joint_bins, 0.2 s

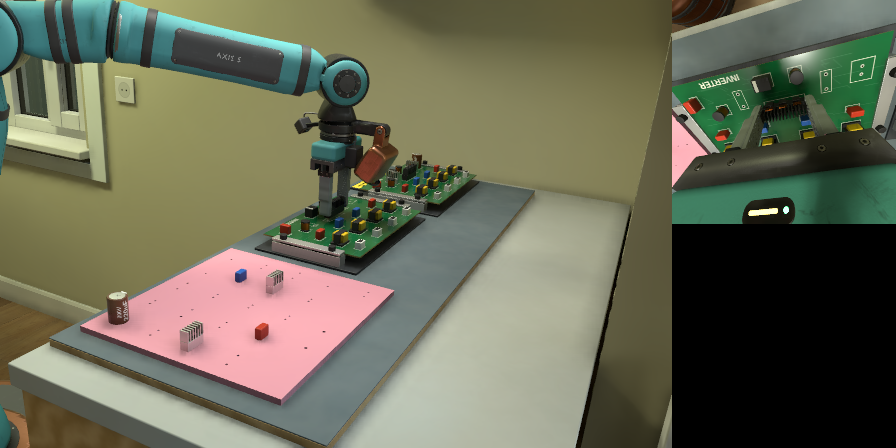R joints -32 8 92 0 80 41, 637 365 61, 0 0 -100, 15 99 0, 57. Camera 975 -674 409, -29 90 -33, 95 32 5

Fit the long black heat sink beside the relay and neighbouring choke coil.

128 128 129 128 127 128 109
